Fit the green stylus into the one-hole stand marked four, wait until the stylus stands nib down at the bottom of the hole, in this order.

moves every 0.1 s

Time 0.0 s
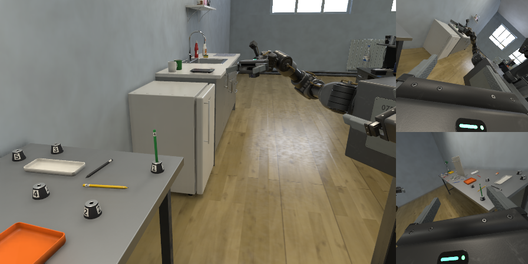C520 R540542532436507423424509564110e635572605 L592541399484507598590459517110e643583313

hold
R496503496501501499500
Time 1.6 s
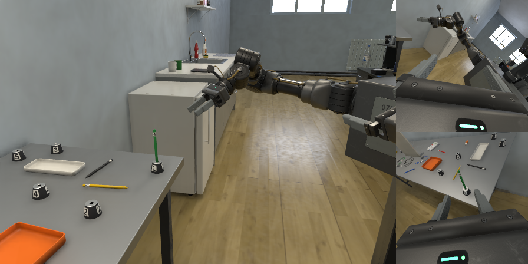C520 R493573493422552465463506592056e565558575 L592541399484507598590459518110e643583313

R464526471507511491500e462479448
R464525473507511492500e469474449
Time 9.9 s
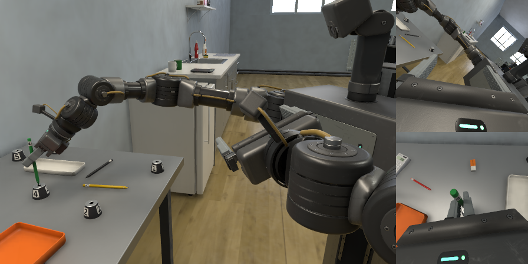C520 R375594439425565485479499598009e472552491 L523541366484507598590459517110e575583280

R501506500
R500506500
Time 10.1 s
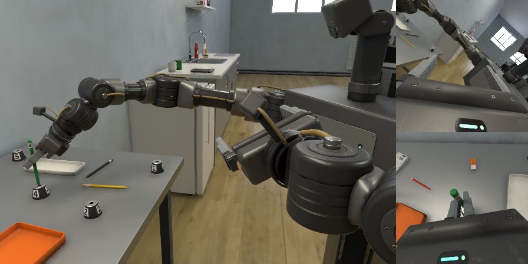C520 R375595439425565485479499598009e472552492 L523541366484507598590459517110e575583280

R500506500
R500506500
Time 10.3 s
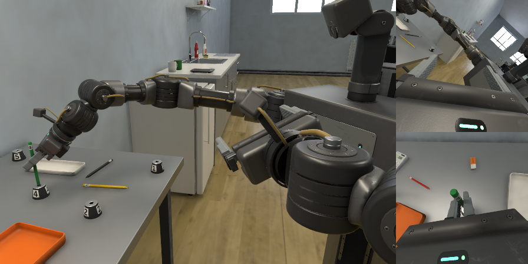C520 R375597439425565485479499598009e472553492 L523541366484507598590459517110e575583280

R500505500
R500505500
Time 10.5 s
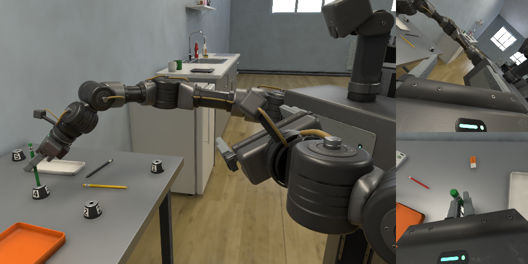C520 R375597439425565485479499598009e472554492 L523541366484507598590459517110e575583280

R501506500
R501506501
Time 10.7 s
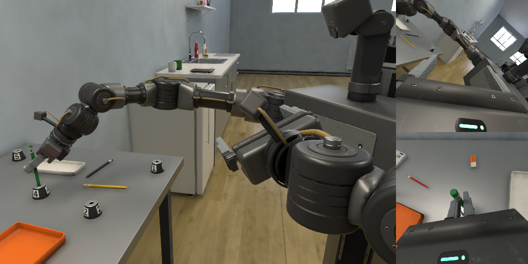C520 R375599439425565485479499598009e472554492 L523541366484507598590459517110e575583280

R500506501
R500505500
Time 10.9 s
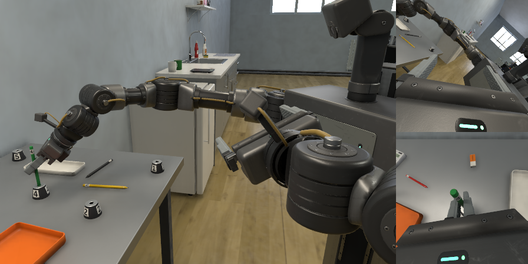C520 R375600439425565485479499598009e472555493 L523541366484507598590459517110e575583280

R500504499
R500502499
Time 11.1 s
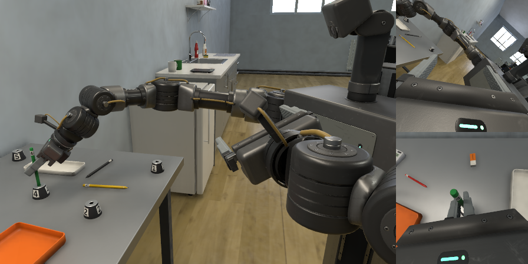C520 R375601439425565485479499598009e472556492 L523541366484507598590459517110e575583280

R500502500
hold
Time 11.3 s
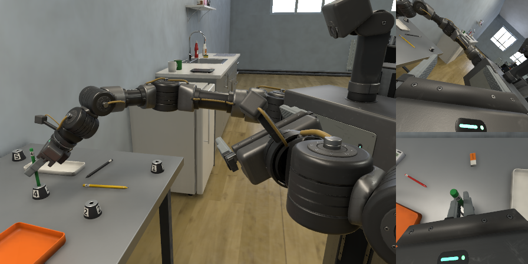C520 R375601439425565485479499598009e472556492 L523541366484507598590459517110e575583280

R501501500
R500502500
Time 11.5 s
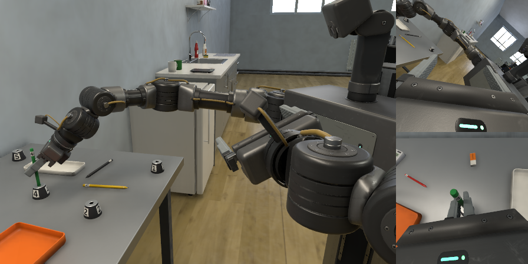C520 R375601439425564485479499598009e472556493 L523541366484507598590459517110e575583280

R500503500
hold
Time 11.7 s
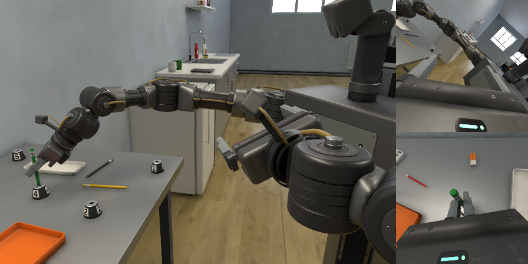C520 R375601439425564485479499598009e472556493 L523541366484507598590459517110e575583280

R500500500
hold
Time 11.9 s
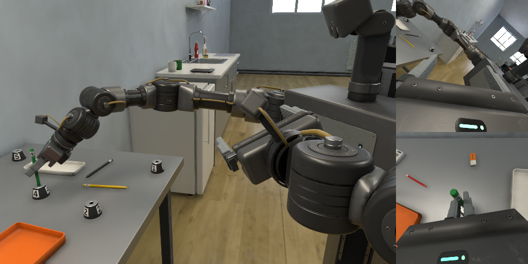C520 R375601439425564485479499598009e472556493 L523541366484507598590459517110e575583280

hold
hold
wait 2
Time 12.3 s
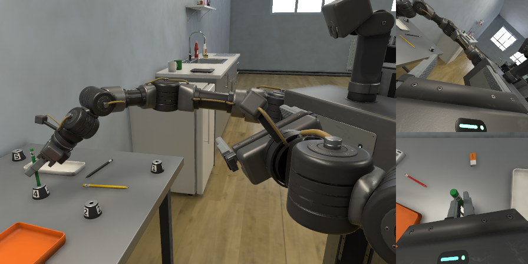C520 R375601439425565485479499598009e472556493 L523541366484507598590459517110e575583280

R500500500500500500527
hold
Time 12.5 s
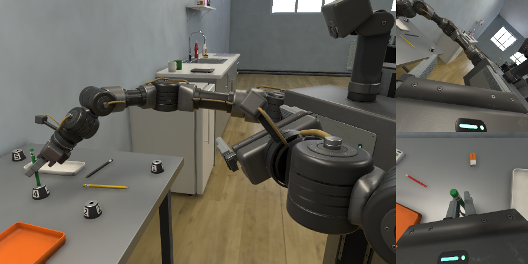C520 R375601439425565485479499598020e472556493 L523541366484507598590459517110e575583280

hold
R500500500
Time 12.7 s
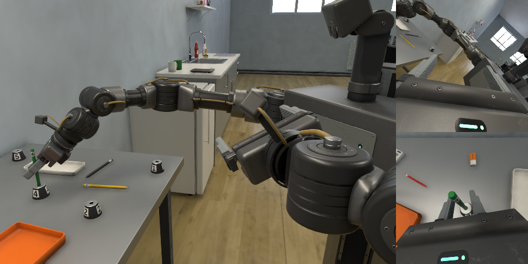C520 R375601439425565485479499598036e472556493 L523541366484507598590459517110e575583280

R501499500500500500514
R506495501
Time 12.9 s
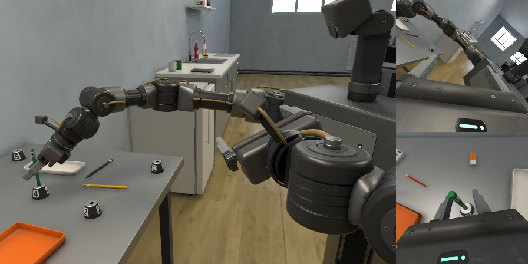C520 R375601439425565485479499598049e472556493 L523541366484507598590459517110e575583280

R512489503500500500509
R520482505
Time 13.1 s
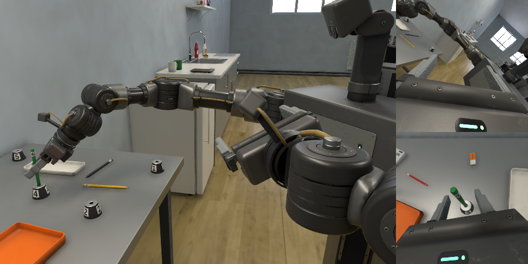C520 R378599439425564485479499598058e473555495 L523541366484507598590459517110e575583280

R526477506500500500509
R528474505
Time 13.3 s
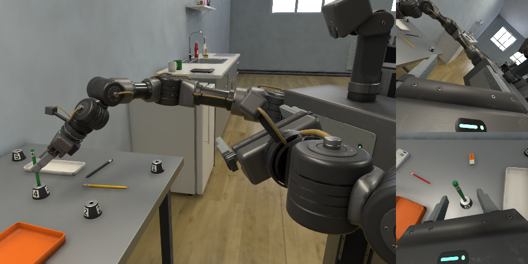C520 R384594441425564485479499598067e474553499 L523541366484507598590459517110e575583280

R527472505500500499509
R527472506
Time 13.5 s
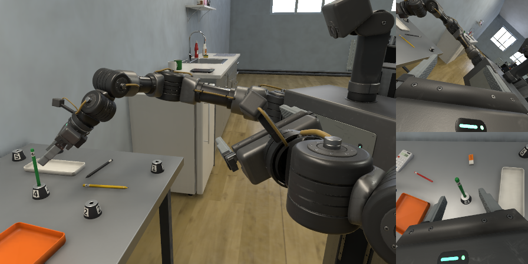C520 R388590441425564485479499598076e475550503 L523541366484507598590459517110e575583280

R526471505500501499504
R521475505
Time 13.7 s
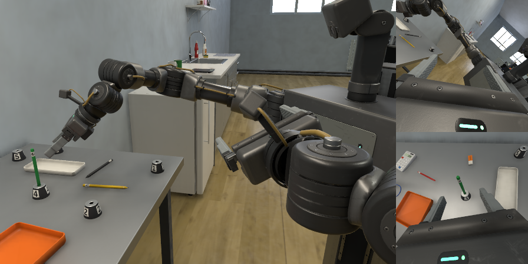C520 R395582443425565485480499598080e476547505 L523541366484507598590459517110e575583280

R515480503500500500500
R508489502
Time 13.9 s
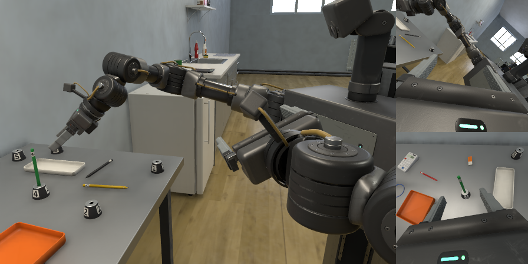C520 R397579443425564485479499598080e477545506 L523541366484507598590459517110e575583280

R503496501
hold
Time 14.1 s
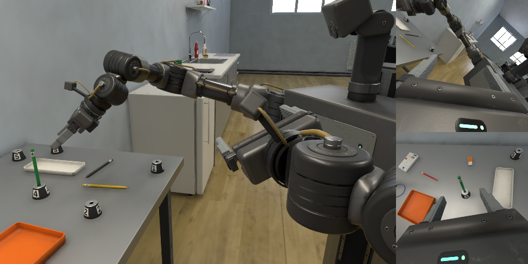C520 R398578443425564485479499598080e477545507 L523541366484507598590459517110e575583280

hold
hold
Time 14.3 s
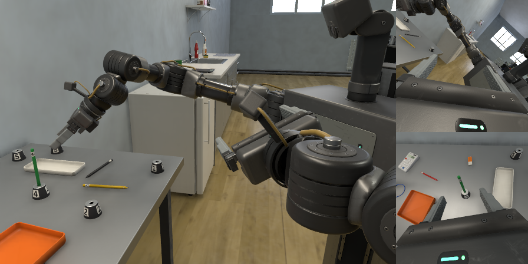C520 R398578443425565485479499598080e477545507 L523541366484507598590459517110e575583280

hold
hold
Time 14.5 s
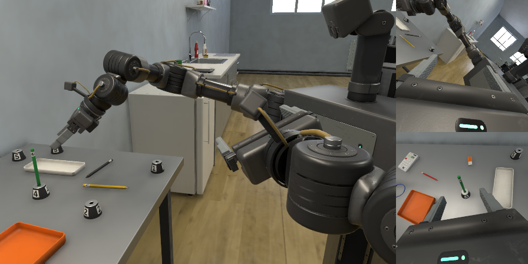C520 R398578443425565485479499598080e477545507 L523541366484507598590459517110e575583280

hold
hold
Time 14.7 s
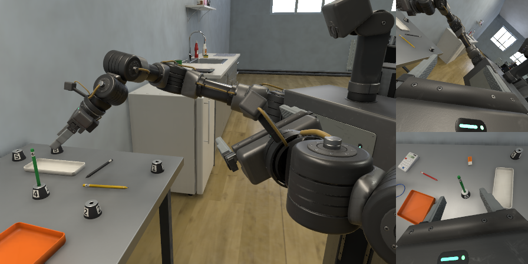C520 R398578443425565485479499598080e477545507 L523541366484507598590459517110e575583280

hold
hold
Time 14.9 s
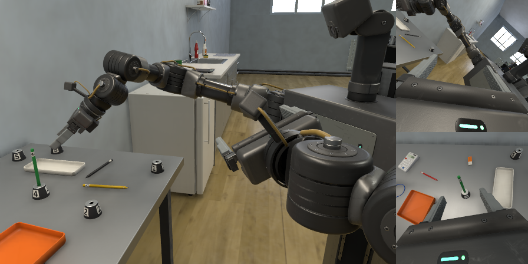C520 R398578443425565485479499598080e477545507 L523541366484507598590459517110e575583280

hold
hold
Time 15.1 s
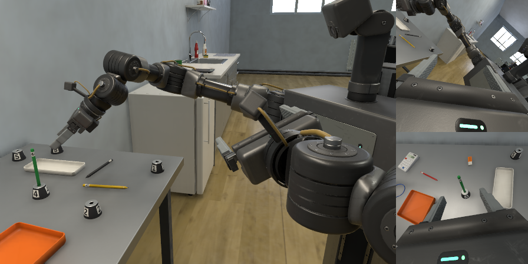C520 R398578443425565485479499598080e477545507 L523541366484507598590459517110e575583280

hold
hold
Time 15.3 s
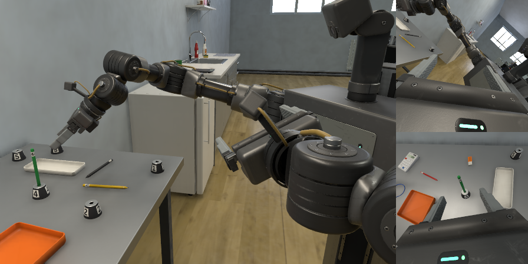C520 R398578443425565485479499598080e477545507 L523541366484507598590459517110e575583280

hold
hold
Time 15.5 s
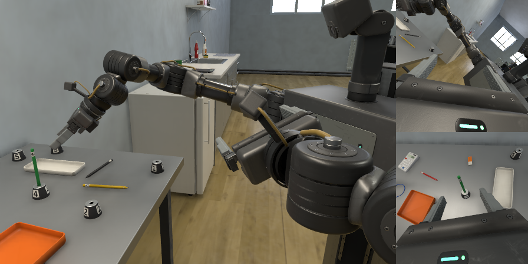C520 R398578443425565485479499598080e477545507 L523541366484507598590459517110e575583280

done
